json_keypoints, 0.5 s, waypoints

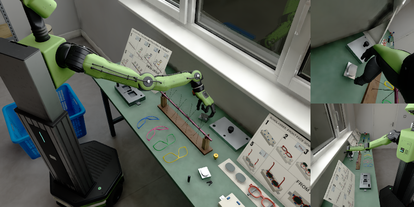R 389 -712 72, -15 4 -99, -26 -97 0, 70, tips 15 4 124, 23 89 126, 6 90 125, -10 40 66. Base. Camera -658 -965 1151, 63 35 -69, 45 -89 -3
{"arm": {"points": [407.2, -716.6, 191.0, 400.6, -668.6, 72.3, 377.1, -755.5, 72.7], "thumb": [15.0, 4.3, 124.5], "index": [23.5, 88.9, 125.6], "middle": [5.9, 89.6, 125.1], "ring": [-9.8, 40.1, 66.1]}, "base": [0.0, 0.0, 0.000]}

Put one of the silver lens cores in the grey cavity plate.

{"arm": {"points": [415.0, -713.0, 157.9, 404.2, -666.9, 39.0, 391.7, -755.0, 39.3], "thumb": [15.1, 6.2, 124.5], "index": [23.5, 87.5, 125.6], "middle": [6.0, 87.7, 125.1], "ring": [-9.8, 40.2, 66.5]}, "base": [0.1, 0.0, -0.001]}
